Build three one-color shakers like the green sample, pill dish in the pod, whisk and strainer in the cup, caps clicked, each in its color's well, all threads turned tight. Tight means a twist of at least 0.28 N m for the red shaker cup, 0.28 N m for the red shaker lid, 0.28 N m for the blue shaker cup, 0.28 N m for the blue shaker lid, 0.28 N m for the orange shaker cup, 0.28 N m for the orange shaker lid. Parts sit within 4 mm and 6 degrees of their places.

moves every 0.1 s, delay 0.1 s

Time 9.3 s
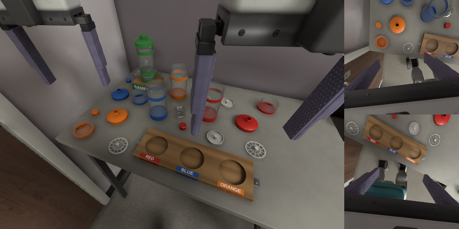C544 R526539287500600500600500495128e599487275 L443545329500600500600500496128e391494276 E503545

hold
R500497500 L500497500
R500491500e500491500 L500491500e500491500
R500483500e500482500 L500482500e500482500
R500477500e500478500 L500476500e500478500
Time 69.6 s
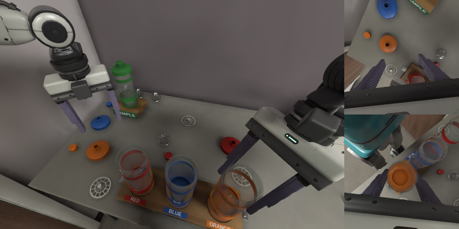C544 R534580279463591481454500589074e627533264 L445583328500600499589500546096e389502280 E503545

hold
R501501500
R502503500
R502505500
R501506500
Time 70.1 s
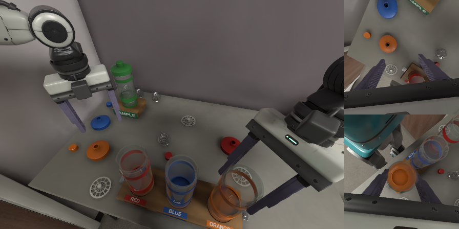C544 R534581279462591481454500589074e628533263 L445583328500600499589500546096e388502280 E503545

R500507500
R500507500
R500506500
R500505500
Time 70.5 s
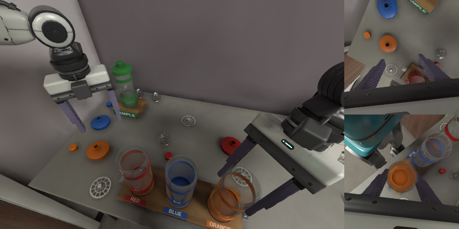C544 R535584279463591481454500589074e628534263 L445583328500600499589500546096e388502280 E503545

R500503500
hold
hold
R500500500
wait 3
R500501500500500500526 L503492503502501501500
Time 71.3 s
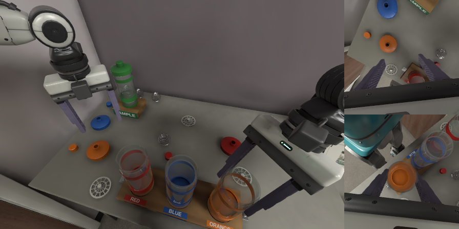C544 R535585279463591481454500589074e628535263 L445583328500600499589500546096e388502280 E503545

R500501500500499500500 L508485508503502501474
R501501499501494498500 L522486522505503502500
R501502499503487495500 L536494536507505503500
R502502500506475492500 L544503545509506504500e548493531
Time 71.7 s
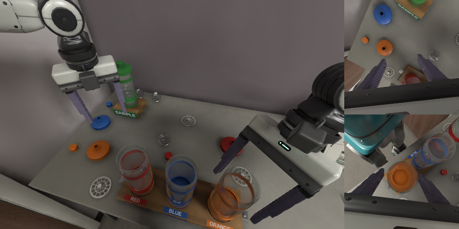C544 R535585279468592479446500584100e626534267 L454578337497600507591500541070e398499286 E503545

R503502500510465489500 L544510549510507505500e551498529
R503502500513460489500 L540513552512508504500e549505526
R502501501515458490500 L535514556513509503500e544511522
R501501502517457493500 L527514561514509503500e539516519
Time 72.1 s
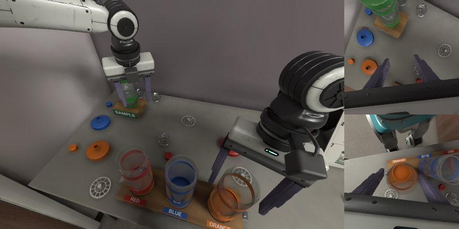C545 R536586279491598484412500547100e617532278 L469582356492598520595501532070e415499296 E503545

R500501503516456496500 L519514565514508503500e535521517
R500500502509455499500 L511513567514508503500e530524514
R499500500503453500500 L506514568514509502500e527528513
R500500500500453500500 L502519566514508502500e525535512
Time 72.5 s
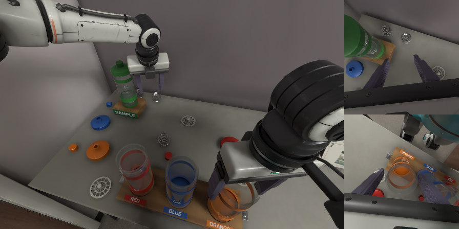C544 R536586280501600500402501481100e610530285 L477588384491592539598501521070e431508303 E503545

R500500500500453500500 L500525561513507502500e526539509
R500500500499453500500 L500534544511506501500e519537506
R500500500499453500500 L500540525509505501500e508531502
R500500500500457500500 L499534511506504501500e501522501
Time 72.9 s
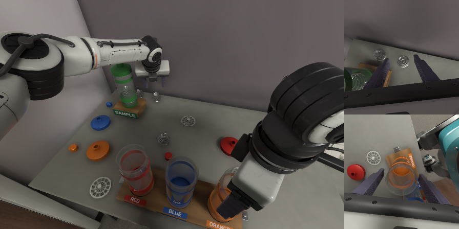C545 R536586280501600500446500416100e609533285 L478603406494584554599500510070e443527308 E503545

R500500499500463500500 L498522504504502500500e497512501
R500500499500474500500 L498510501e496506501
R499500500500484500463 L499504500
R500500501500492500500
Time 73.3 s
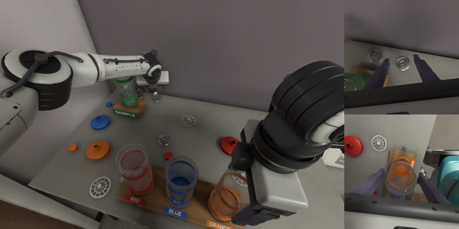C544 R536586280501600500483500401100e609534285 L478608407495582557600500508070e443530308 E503545

R500500500
hold
hold
hold
hold
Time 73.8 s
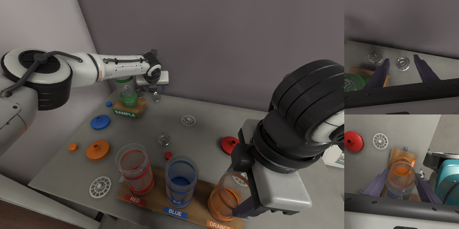C544 R536586280501600500487500401075e609534286 L477608407495582557600500508070e442531308 E503545

hold
R500504500500512500500 L500505500
R500508500500526501500 L501511500
R500508500500541501500e503499497 L501519500
R500508500500553501500e502497497 L501523500
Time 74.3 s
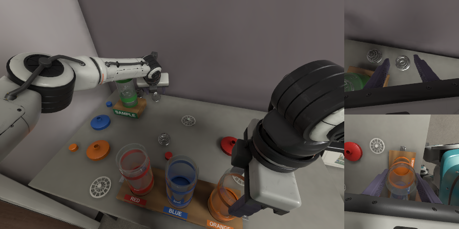C544 R536586280501600500453500412075e609533286 L478613407495582557600500508070e444534308 E503545

R500508500500558500500e503497499 L500519500
R500508500500558500500 L500511500500500500466
R500508500501558501500 L500505501
R500508500501559500500
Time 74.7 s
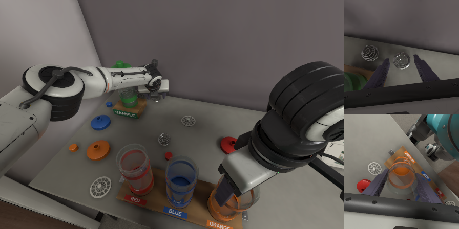C544 R536586280501600500405500468075e610531285 L478618407495582557600500508070e445537308 E503545

R500508500500559500500
R500508500500559501500
R500508500500559500500e503495498
R500508500500558500500
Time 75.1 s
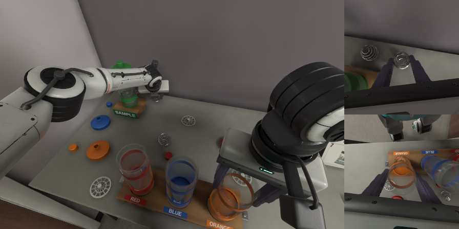C544 R536587280500600500415500553075e610530285 L478619407495582557600500508046e445538308 E503545

R500508500501558500500
R500508500501559500500
R500508500500559500500
R501508500500559500500
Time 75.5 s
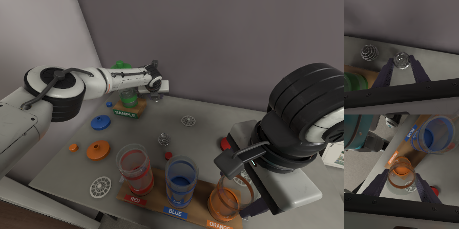C544 R536587280501600500486500599075e610527284 L478619407495582557600500508046e445538308 E503545

R501508500500558500500
R500508500500558500500e500496499
R500508500500559500500e500495499
R500508500500559500500e501496499
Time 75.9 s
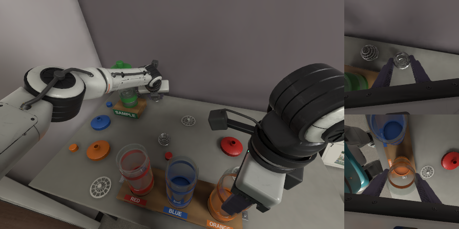C544 R536587280500600500567500574075e611525284 L478619407495582557600500508046e445538308 E503545

R501508500500559500500
R501508500500558500500
R500508499500558500500
R500508499500559500500
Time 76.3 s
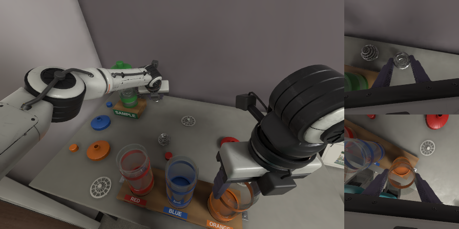C544 R536587280500600500600500496075e611522283 L478619407495582557600500508046e445538308 E503545

R501508500500559500500e501496498
R501508500500557500500e501495498
R500506499500550500500e501495499
R500504499500540500521
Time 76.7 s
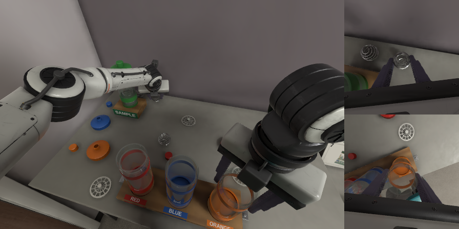C544 R536587280500600500563500422075e611519283 L478619407495582557600500508046e445538308 E503545

R500502500500523500500
R500501500500508500500
hold
hold
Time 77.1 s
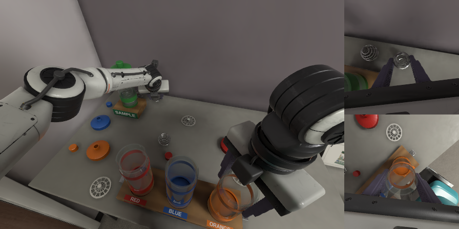C544 R536587280500600500538500408094e611518282 L478619407495582557600500508046e445538308 E503545

R500500500
hold
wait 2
L500491500
L500479500
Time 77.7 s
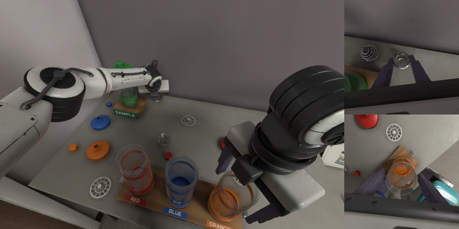C544 R536587280500600500538500408096e611518282 L478619407495582557600500508046e445538308 E503545

L500462500
R500499500 L500450499
R500492500 L499449492e486462498
R500483500 L499457483
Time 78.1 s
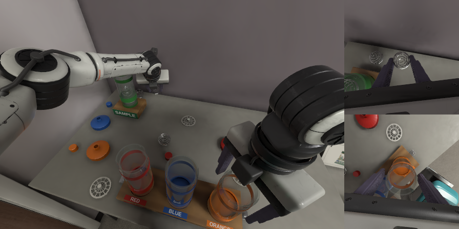C545 R536587280500600500538500408096e611518282 L478604407495582558600500508046e441528308 E503545

R500471500 L498465468
R500462501500499500500 L497471454
R498466514500494500500 L496474444e468459483
R496476531500488500500 L496476440e471462480
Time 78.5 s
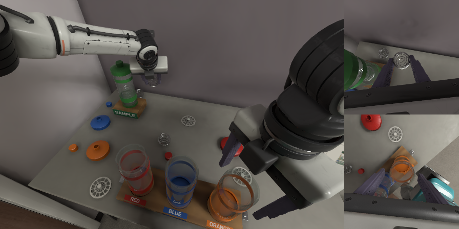C545 R536575280500600500539500408096e611512280 L477587394495581558600500508046e429510304 E503545

R494489547499483500500 L496480439498501501500e473467479
R492501556500479499500 L497482438498504500500e472473477
R492511559501477499500 L499483441498519500500e457483473
R492516557501477500500 L502485445498538501500e441497468
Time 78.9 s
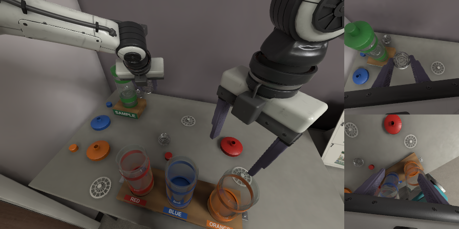C545 R533569299500600499560499420096e606513284 L476577368497581558600500505046e416495294 E503545

R493519548501481500500 L504488453499546500500e439509467
R495522537501486500500 L505491459499544499500e449517471
R497522527502490500500 L506492463499542500500e457526477
R499518515502493500500 L505492464500542500500e464540485
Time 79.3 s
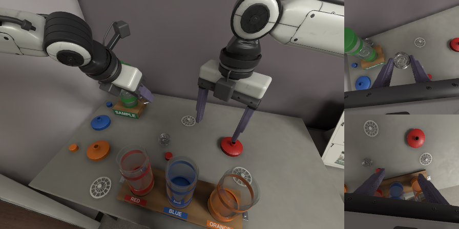C544 R530578321500600499581499442096e598520292 L478570344533582547581500441046e388500278 E503545

R499514506501496500500 L503493464499542500500e471547492
R499508503501498500500 L501493462499544500500e480545497
L501493459499547500500
L500493455499550499500
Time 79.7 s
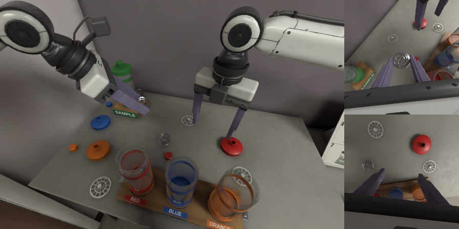C544 R530583324500600500584500446096e598522292 L479567330552582522538501407046e380515276 E503545

L498493452499551499500
L496495450499551499500e511505515
L495497449499550500500e515501518
L495506457499541500500e515503517
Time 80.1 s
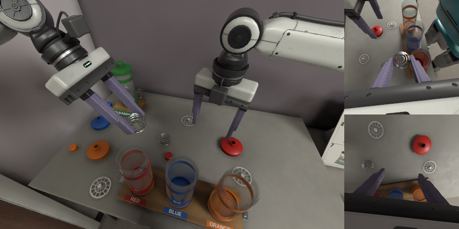C544 R530583324500600500584500446096e598522292 L477564310553582480465500406046e381520279 E503545

L496518470499529500500e511507513
L497522484499517500500
L499520495
L500513499
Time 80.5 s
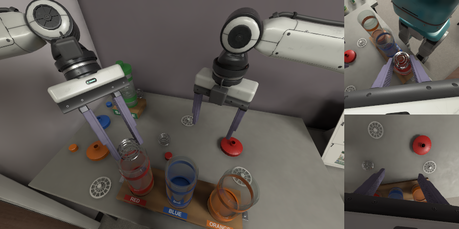C545 R530583324500600500584500446096e598522292 L476570296538582458427499432046e386522285 E503545

L500506500
hold
hold
L500500500500500500510
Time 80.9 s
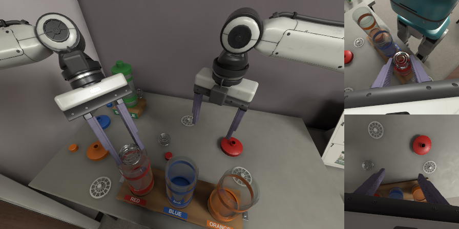C544 R530583324500600500584500446096e598522292 L476574296538582457426499433046e386524285 E503545

L500499500500500500506
hold
hold
hold
hold
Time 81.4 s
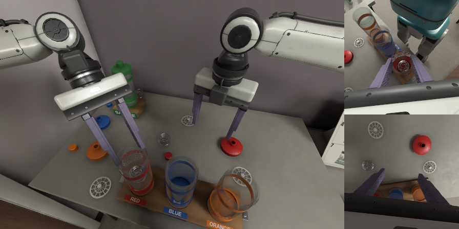C544 R530583324500600500584500446096e598522292 L476573296538582457426499433052e386523285 E503545

hold
hold
hold
hold
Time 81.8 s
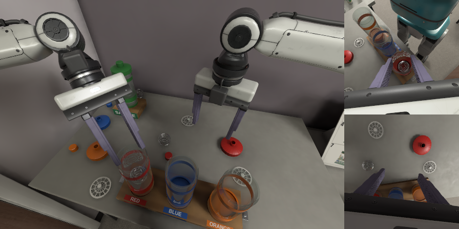C544 R530583324500600500584500446096e598522292 L476573296538582457426499433052e386523285 E503545

hold
hold
L500500500500500499508
hold
L500499500
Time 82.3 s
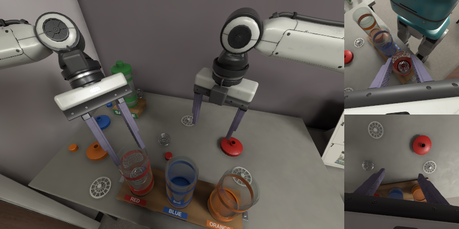C544 R530583324500600500584500446096e598522292 L476573296539582457426500433052e386524285 E503545

R499499500 L500498500
R497494501500498500500 L500497500
R491489503500494500474 L500495500
R475496509500488500500 L499490501502497502500
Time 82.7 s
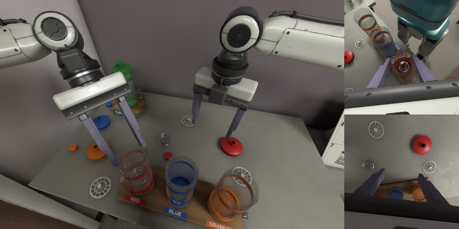C544 R529582324500600500585500447096e597521292 L476573296539582457426500433060e386524285 E503545

R460508515500482500500 L495487501504493504469
R453520519500476500500 L480491501508484509500
R451527520501472500500e453511515 L465498501511475514500
R452533518501471500500e451514512 L456508499512468519500
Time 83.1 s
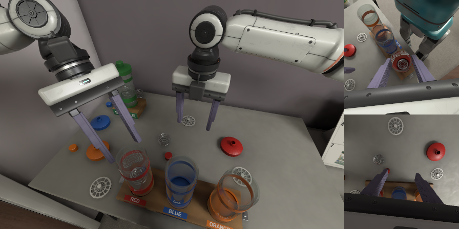C545 R514584329500600499596499471070e582523299 L472568296537587468435500424048e382520280 E503545

R455536518501472501500e454519508 L453518499511464523500
R464539515501476501500e463522504 L453524499507463526500
R475538511501482501500e472520501 L455528497504463527500e500496499
R486530506501489501500 L463537496501467525500e508495512
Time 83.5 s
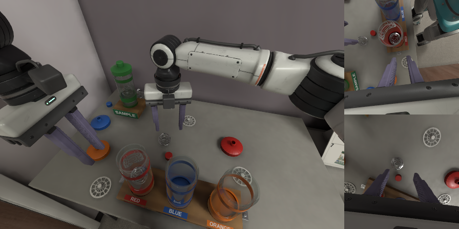C544 R496599336501600499599499511070e562531303 L452575296515599497482500402029e374517268 E503545

R495520503 L473547496498474520500e513500521
R500510502501499500500 L486554498498485512500
L496557499
L499553499
